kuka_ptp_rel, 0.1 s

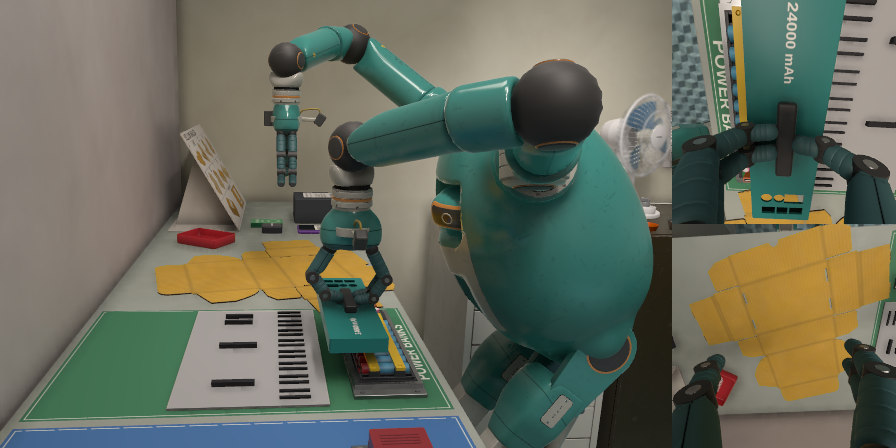R joints 154 64 -113 106 -55 77 151, 470 -131 208, 0 0 -100, 0 100 0, 126, tips 0 -75 146, 12 74 147, -12 74 147. L joints 115 99 -92 133 -82 76 57, 386 299 74, 0 0 -100, 100 0 0, 12, tips 0 16 129, 12 -13 130, -12 -13 130. Torso joints 391. Base. Camera 502 1154 386, -11 -97 -22, -99 10 3

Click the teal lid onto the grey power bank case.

R: PTP_REL {A1 -0.70, A2 -0.32, A3 -0.10, A4 -1.11, A5 0.01, A6 0.05, A7 -0.88}
L: PTP_REL {A1 -0.13, A2 -0.96, A3 -0.12, A4 -1.10, A5 0.10, A6 0.05, A7 -0.23}
L: GRIP(0.0)
SET_base({forward -14.5, left 1.6, turn_left 0.00})
